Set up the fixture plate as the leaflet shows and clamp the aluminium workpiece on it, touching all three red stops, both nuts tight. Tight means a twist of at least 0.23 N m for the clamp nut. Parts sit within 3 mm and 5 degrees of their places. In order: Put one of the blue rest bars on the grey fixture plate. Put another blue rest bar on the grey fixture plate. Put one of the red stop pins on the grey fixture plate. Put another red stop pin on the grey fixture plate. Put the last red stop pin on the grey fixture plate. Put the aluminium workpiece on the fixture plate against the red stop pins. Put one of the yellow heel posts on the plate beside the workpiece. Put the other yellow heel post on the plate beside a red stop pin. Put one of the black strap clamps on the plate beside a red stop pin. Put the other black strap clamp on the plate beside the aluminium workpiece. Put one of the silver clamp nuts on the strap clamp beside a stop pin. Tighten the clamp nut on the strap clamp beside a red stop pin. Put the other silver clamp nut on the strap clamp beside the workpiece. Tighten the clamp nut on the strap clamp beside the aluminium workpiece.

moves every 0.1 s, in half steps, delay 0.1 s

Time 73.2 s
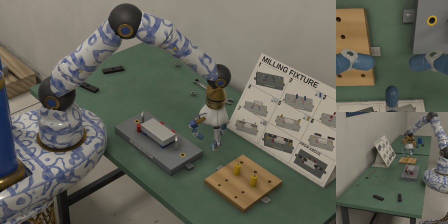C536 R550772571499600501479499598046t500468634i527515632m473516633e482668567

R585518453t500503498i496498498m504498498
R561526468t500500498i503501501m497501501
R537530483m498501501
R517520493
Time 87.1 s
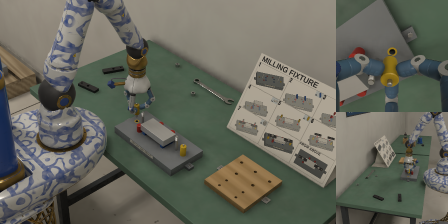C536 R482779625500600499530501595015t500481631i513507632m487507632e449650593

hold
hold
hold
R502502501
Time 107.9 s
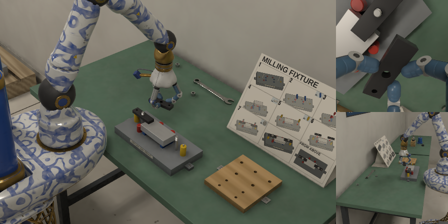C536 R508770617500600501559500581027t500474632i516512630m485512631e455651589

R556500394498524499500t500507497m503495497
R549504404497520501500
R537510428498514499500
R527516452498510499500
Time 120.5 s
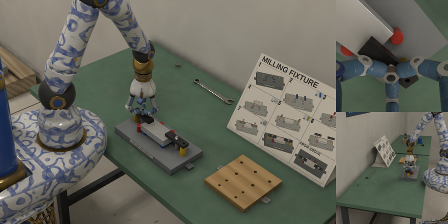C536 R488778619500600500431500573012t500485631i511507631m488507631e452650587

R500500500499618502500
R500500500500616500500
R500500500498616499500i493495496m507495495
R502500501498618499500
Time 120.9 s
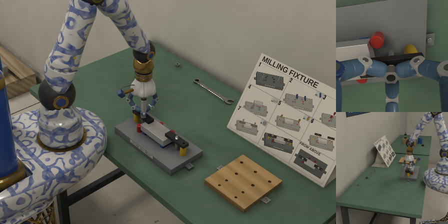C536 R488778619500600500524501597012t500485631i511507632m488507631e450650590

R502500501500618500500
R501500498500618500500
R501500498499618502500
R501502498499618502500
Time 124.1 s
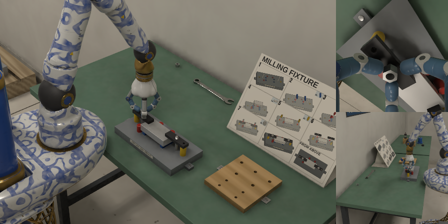C536 R488778619499600500597501476024t500480633i518510632m483510632e447650595

R499500502500388500500
R500500500500388500500
R500498500502390501500
R499498502501388503500
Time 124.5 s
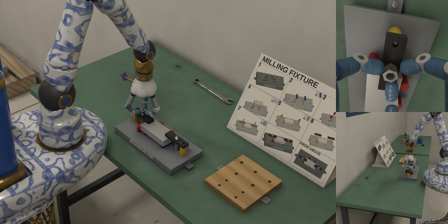C536 R488778619499600500576501565024t500480633i518510632m483510632e448649592

R499500502500388500500
R498500499500390500500
R498500499500388500500
R498500499502388501500
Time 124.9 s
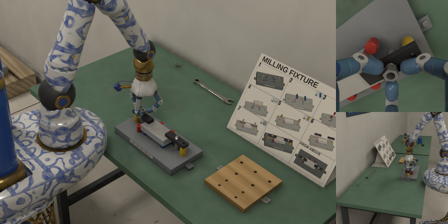C536 R488778619500600499502501600024t500480633i518510632m483510632e450649590

R500500500502388501500
R500500500500390500500
R498500499500390500500
R499500497502388501500
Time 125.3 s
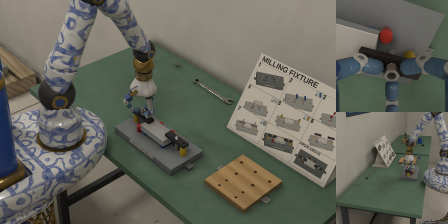C536 R488778619500600499435500576024t500480633i518510632m483510632e452650587

R501498498502388501500
R501498498502388501500
R501500498503394499500
R501500498501436498500
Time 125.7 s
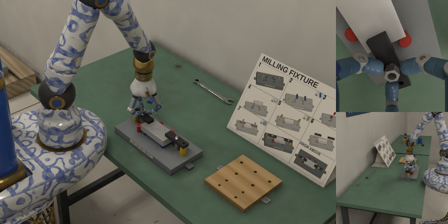C536 R488778619500600500400500498024t500480633i518510632m483510632e454650583

R500500500500478500500
hold
hold
R500500500500504500500t500503500i498499500m502499500
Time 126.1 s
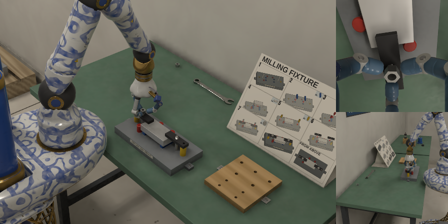C536 R488778619499600500400499493024t500480633i518510632m483510632e455650583

R499500502500508500500t500505500i496498500m504498500
Rt500505500
R500500500500510500500t500499500i499500500m501500500
R500500500500550500500t500502499i497498498m503498498
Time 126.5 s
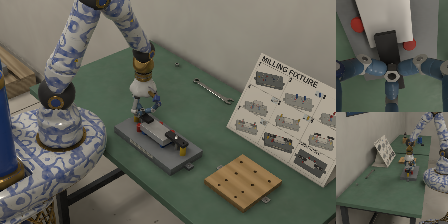C536 R488778619499600500400499499017t500484633i514509633m486508632e455650583

R500500500498592499500t500505497i494496496m506496496
R500500500498612499500t500507496i491495494m509495494
R500500500500616500500
R500498500500616500500t500506497m507496496
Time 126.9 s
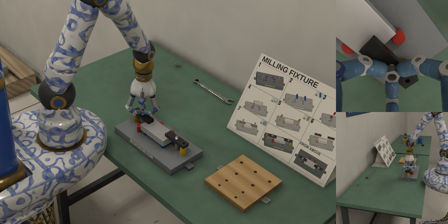C536 R488778619500600500427500569013t500485632i513507631m488507631e452650586

R500498500500618500500
R500500500500618500500
R500500500499616502500m508496495
R500500500499614502500
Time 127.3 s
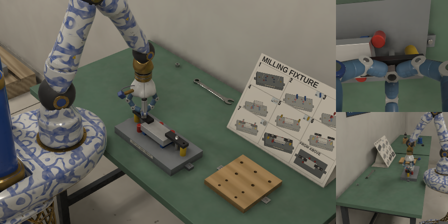C536 R488778619500600500518500598013t500485632i512508631m487507631e450649590

R500500500500616500500
R500500500498618499500
R500500500499616502500
R500500500500616500500
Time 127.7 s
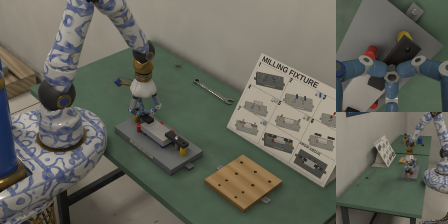C536 R488778619500600500581500558013t500486632i512508631m487507631e448649592

R500500500500616500500
R500500500500616500500
R500500500500616500500
R500500500500616500500
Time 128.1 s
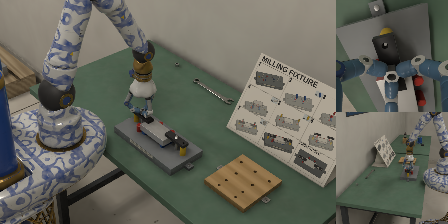C536 R488778619500600500597500475013t500486632i512508631m487507631e446650595

R500500500500616500500
R500500500498616499500
R500500500497616501500
R500500500500616500500
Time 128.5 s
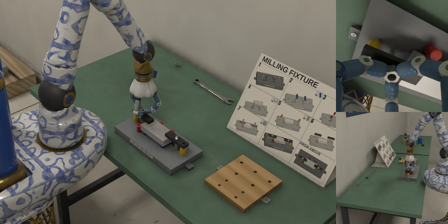C536 R488778619499600500533500405013t500486632i512508631m487507631e444650599

R500500500500616500500i493495496m509497495
R500500500500616500500
R502500501500608500500
R500500500498568499500
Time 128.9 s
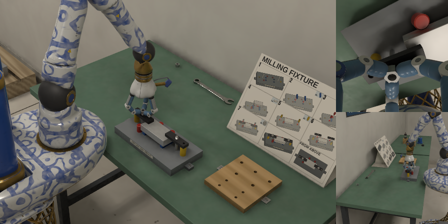C536 R488778619500600500454500411013t500486632i513508632m488507632e442650602

R500500500498522499500
R500500500500504500500
Rt500504497i494495496m508497495
hold
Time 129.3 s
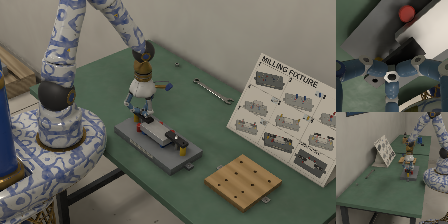C536 R488778619500600500450500413013t500486632i513508632m488507631e441651603

R502500501500498500500t500503498i496496497m506498497
R502500501500494500500t500501499i498499499m502499499
R500500500500488500500t500499500i500501500m499500500
R500500500500472500500i501501500m499501500
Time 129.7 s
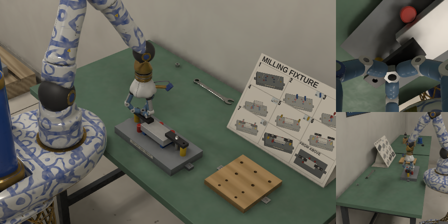C536 R488778619500600500454500411014t500485632i513508632m487507632e441651603

R500500500500452500500t500498500i502501500m498501500
R500500500500424500500t500497500i503501500m498502500
R501500498500400500500t500496500i504501500m497502500
R501498498500390500500i503501500
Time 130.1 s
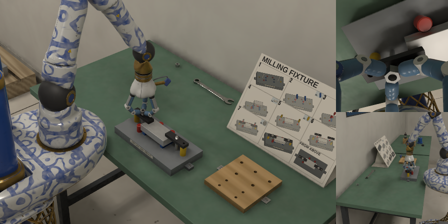C536 R488778619500600500507500400020t500482632i516510632m485509632e443650601

R500498500502388501500
R500500500502386501500
R500500500500386500500
R500500500500388500500m499500501
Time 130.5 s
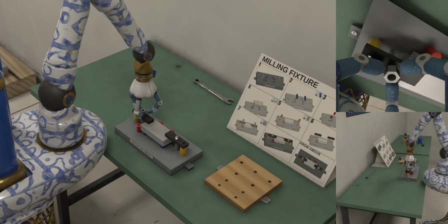C536 R488778619500600500580500440023t500480632i517510632m483510632e445650597

R500500500500388500500t500499501
R502500501500388500500
R502498501500388500500
R500498500500388500500
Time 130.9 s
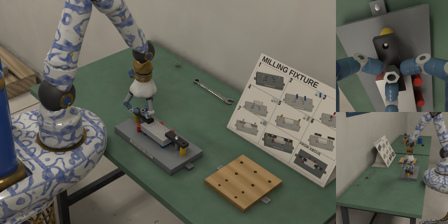C536 R488778619500600500598500520025t500479633i517510632m482510633e447649594

R500500500500386500500
R500500500499388502500
R500500500499388502500
R500500500502386501500
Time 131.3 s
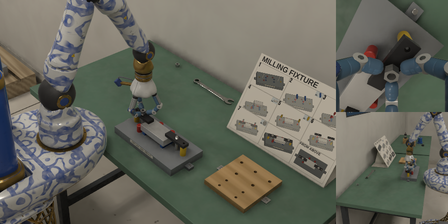C536 R488778619500600500539500592025t500479633i517510632m482510633e449650591

R500500500502388501500
R500500500500388500500
R500500500500386500500
R498500499500386500500
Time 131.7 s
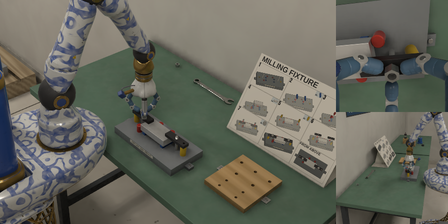C536 R488778619500600500467500594025t500479633i517510632m482510633e451650588

R498500499500386500500
R500498500500388500500
R500498500502388501500
R500500500502386501500
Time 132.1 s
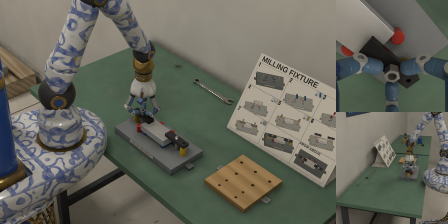C536 R488778619500600500407500537025t500479633i517510632m482510633e454650585

R500500500501394498500
R500500500501434498500
hold
hold
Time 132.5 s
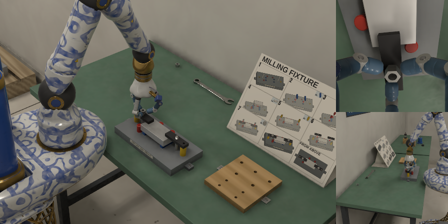C536 R488778619500600500401500487025t500479633i517510632m482510633e455650583

R500500500500500500500
hold
Rt500503500i498499501m503499500
R500500500500498500500t500506500i496498501m505498500
R500500500500496500500
Rt500501499i499499499m501499499
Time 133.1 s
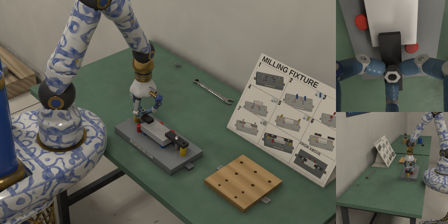C536 R488778619500600500401500485017t500484633i515509633m486508633e455650583

R500500500500506500500t500502498i496497497m504497497
R498500499499546502500t500505497i492495495m507496495
R500500500499586502500t500507496i491495494m509495494
R500498500500606500500
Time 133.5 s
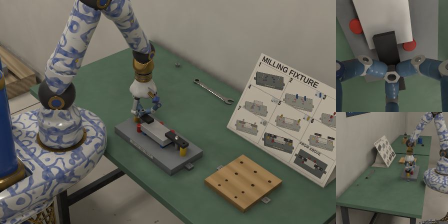C536 R488778619500600500404500528012t500486632i513507632m488507631e455650584

R500498500500610500500t500505497m507496495
R500498500498608499500
R500498500498610499500
R500498500500610500500
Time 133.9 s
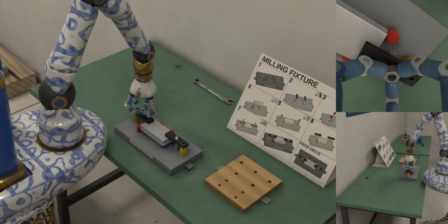C536 R488778619500600500447500585012t500486632i513507632m488507631e452650588

R500498500500610500500
R500498500500612500500
R500498500500612500500
R500498500500608500500
